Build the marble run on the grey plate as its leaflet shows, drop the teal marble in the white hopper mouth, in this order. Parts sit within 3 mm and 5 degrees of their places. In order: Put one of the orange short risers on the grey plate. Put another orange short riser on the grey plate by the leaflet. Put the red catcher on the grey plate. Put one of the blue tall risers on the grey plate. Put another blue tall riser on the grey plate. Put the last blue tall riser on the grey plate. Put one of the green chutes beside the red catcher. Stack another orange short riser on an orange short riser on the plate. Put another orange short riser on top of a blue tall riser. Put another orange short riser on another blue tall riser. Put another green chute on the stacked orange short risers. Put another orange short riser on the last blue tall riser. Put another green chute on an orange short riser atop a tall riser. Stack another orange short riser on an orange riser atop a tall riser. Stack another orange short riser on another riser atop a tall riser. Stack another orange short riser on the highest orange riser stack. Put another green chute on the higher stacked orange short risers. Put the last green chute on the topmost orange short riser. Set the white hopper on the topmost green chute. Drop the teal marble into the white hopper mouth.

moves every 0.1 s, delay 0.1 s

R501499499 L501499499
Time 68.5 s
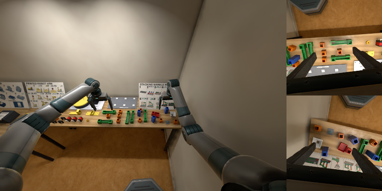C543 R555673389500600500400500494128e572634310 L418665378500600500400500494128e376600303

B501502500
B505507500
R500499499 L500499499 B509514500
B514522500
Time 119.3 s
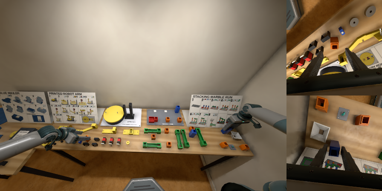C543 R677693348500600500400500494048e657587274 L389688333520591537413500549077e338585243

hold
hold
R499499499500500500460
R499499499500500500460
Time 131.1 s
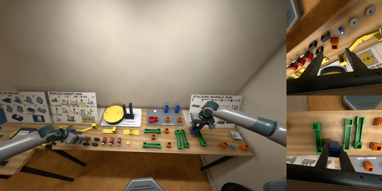C543 R600679342500600500402500518031e654591279 L389688333520591537413500549077e338585243

R429487535500496500500
R427495539500496500500
R428498542501496500500
R430501545501496500500
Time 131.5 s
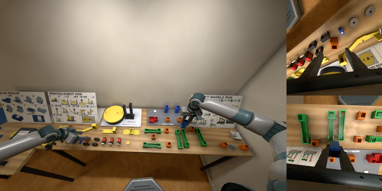C543 R580673352500600499401500515031e642599294 L389688333520591537413500549077e339585243

R433502549501496500500
R437504554501496500500
R441504559501496500500
R446506563501496500500
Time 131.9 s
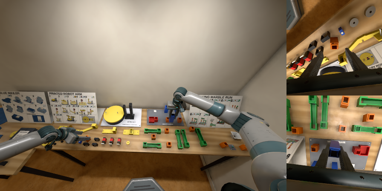C543 R559674367500600499401500511031e623605311 L389688333520591537413500549077e339585242

R450507566501496500500e428496544
R455509567501496500500e425492542
R458510565502496500500e424489537
R466514555
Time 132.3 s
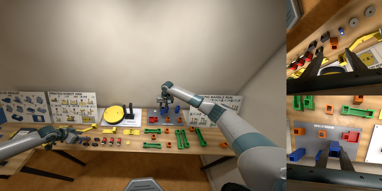C543 R543676386500600498400500506031e601605325 L389688332520591537413500549077e339585242

R475516542
R486514526502499500500
hold
hold
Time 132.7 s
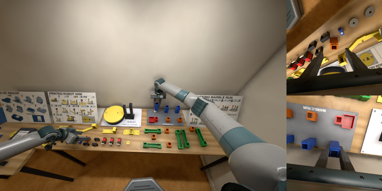C543 R533681401500600499400501504031e582603332 L389688332521591537413500549077e339585242

hold
hold
hold
R501506499
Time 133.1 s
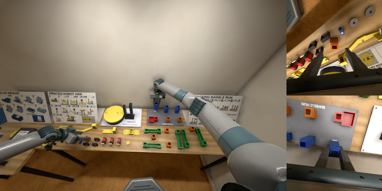C543 R532682403500600500400500503031e580603333 L389688332521591537413500549077e339585242

R501513499 L501499499
R501520499
R502521499
R501518499
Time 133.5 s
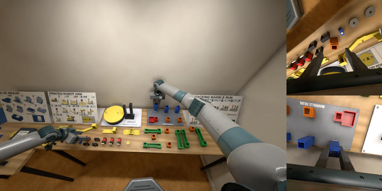C543 R532685403500600500400500503031e579604332 L389688332521591537413500549077e339585242

R501514499
R500511499
R501509498
hold
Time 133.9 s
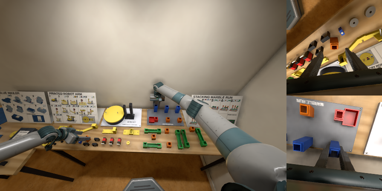C543 R532691403500600500400500503031e577606332 L389688332521591537413500549077e339585242

hold
hold
hold
hold
R501500499500500500514
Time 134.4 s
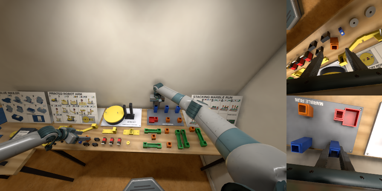C543 R532692403500600500400500503031e577607331 L389688332521591537413500549077e339585242

hold
hold
hold
hold
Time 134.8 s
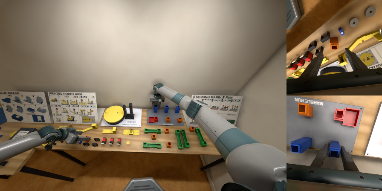C543 R532692403500600500400500503045e576607331 L389688332521591537413500549077e339585242

R501498499
R501491499
R501479499
R501461498500499501500
R501442496500498501500e520477508
R499435487500491501500
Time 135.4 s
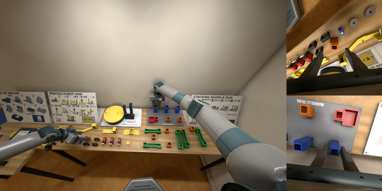C543 R533688403500600500400500503045e578606332 L389688332521591537413500549077e339585242

R496439473500480500500
R493459459499468500500
R491481450499460500500
R491500445499457500525
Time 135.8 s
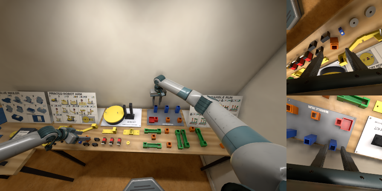C543 R531670397500600501401500487045e588600332 L389688332521591537413500549077e339585242

R491513442499455500500
R490518442499455500500
R489521441499454500500e516510489
R490521442499455500500e514508490
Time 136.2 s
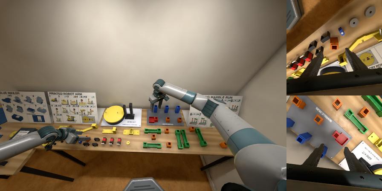C543 R528671381500600501417500444070e596602328 L389688332521591537413500549077e339585242

R490521442499455500500
R490523443499455500500
R490524443499456500500
R491525449499460500500
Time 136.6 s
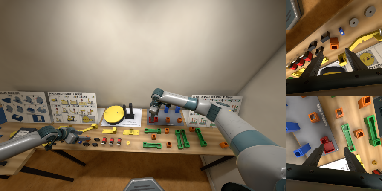C543 R525678363500600501452501412070e601605325 L389688332521591537413500549077e339585242

R493526457499467500500
R495523469499476500500
R498515481
R499507491
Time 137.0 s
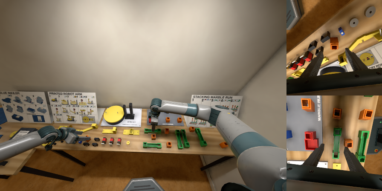C543 R522686350501600500489500401070e602608323 L389688333521591537413500549077e339585242

hold
hold
hold
hold
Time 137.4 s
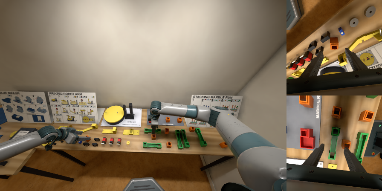C543 R522688348500600500494500400070e602609322 L389688333521591537413500549077e339585242

R502501500501499500466
R502504502
R502514502
R502525501
R501531499
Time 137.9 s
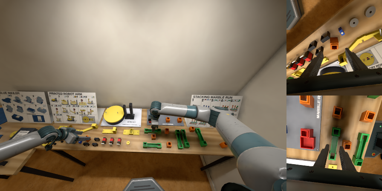C543 R522689348500600500495500400036e602610322 L389688333521591537413500549077e339585242

R501532499500500501500
R501527499
R501522499
R501515499
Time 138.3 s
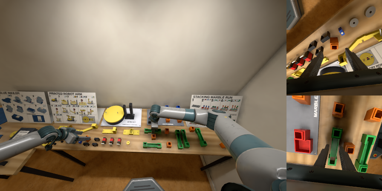C543 R522699348500600500495500400036e600614320 L389688332521591537413500549077e339585242

R501509499
hold
hold
hold
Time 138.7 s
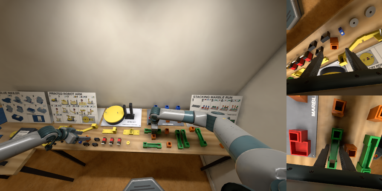C543 R522703348500600500495500400036e600616319 L389688332521591537413500549077e339585242

R501500500500500500464
hold
hold
hold
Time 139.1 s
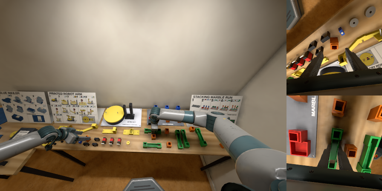C543 R522703348500600500495500400024e600616319 L389688333521591537413500549077e339585242

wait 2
R501488499
R502475501
R509459509e510477511
R518451519
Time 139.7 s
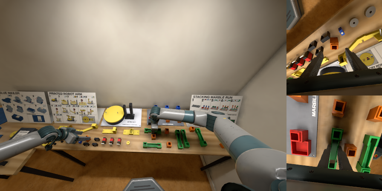C543 R522701348500600500495500400023e600615319 L389688332521591537413500549077e339585242

R531451534
R541458544500499500500
R547466551
R548473553500499500500
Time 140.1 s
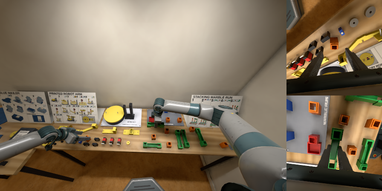C543 R529687357500600500495500400023e606605322 L389688333521591537413500549077e339585242

R543484547
R534494537
R522499523
R512501511
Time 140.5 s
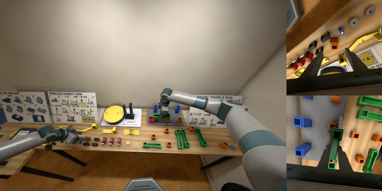C543 R542681372500600500496499400023e611599323 L389688332521591537413500549077e339585242

hold
hold
hold
hold
